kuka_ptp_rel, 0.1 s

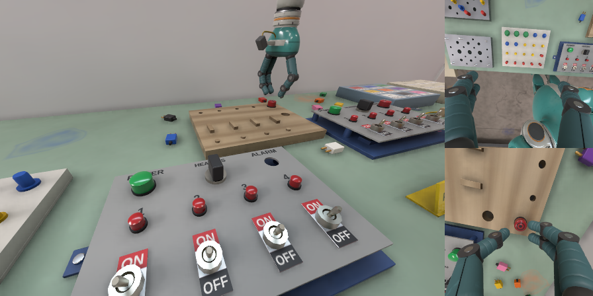R joints 83 53 -60 58 83 -92 6, 605 -319 71, 0 -1 -100, 96 27 0, 29, tips 0 -24 145, 12 23 146, -12 23 146. L joints 16 138 24 103 -37 99 -59, 306 315 391, 0 0 -100, 0 -100 0, 126, tips 0 75 145, 12 -74 147, -12 -74 147. Torso joints 472. Base. Head -18 33. Camera 193 -27 183, 80 -26 -55, -30 -95 0

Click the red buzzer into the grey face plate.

R: PTP_REL {A1 -0.23, A2 -0.11, A3 0.00, A4 -0.11, A5 -0.11, A6 0.22, A7 -0.08}
